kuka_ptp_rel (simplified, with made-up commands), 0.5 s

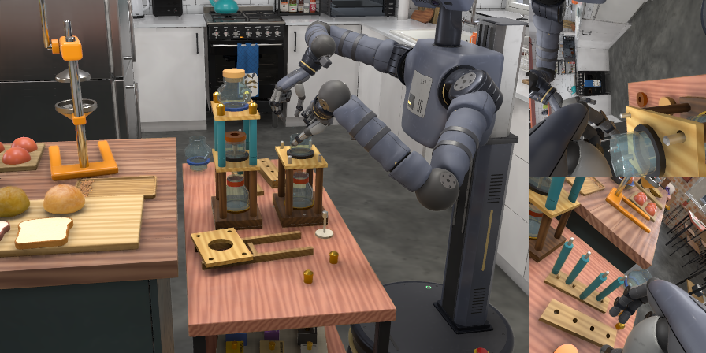R joints 105 48 -92 129 -113 86 -98, 470 -141 203, 0 0 -100, 100 0 0, 35, tips 15 22 124, 24 72 125, 6 72 125, -10 40 66, -21 39 60. L joints 48 44 -24 109 104 -85 -94, 496 144 214, 54 -44 -71, 63 78 0, 36, tips 15 -11 124, 15 -80 126, 6 -45 63, -10 -43 56, -22 -42 51. Torso joints 588. Base. Camera 865 1621 699, -17 -92 -36, -98 18 0

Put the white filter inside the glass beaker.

R: GRIP(35.3)
L: PTP_REL {A1 3.67, A2 -0.54, A3 0.11, A4 -0.50, A5 1.19, A6 -1.69, A7 2.66}
L: GRIP(46.1)
L: SET_thumb({thumb_x -0.4, thumb_y 6.8, thumb_z 0.1})
L: SET_index({index_x -0.3, index_y -8.4, index_z 0.1})
L: SET_middle({middle_x 0.0, middle_y 0.6, middle_z 5.6})
L: SET_ring({ring_x 0.3, ring_y 2.1, ring_z 4.6})
L: SET_little({little_x -0.1, little_y 1.6, little_z 3.2})
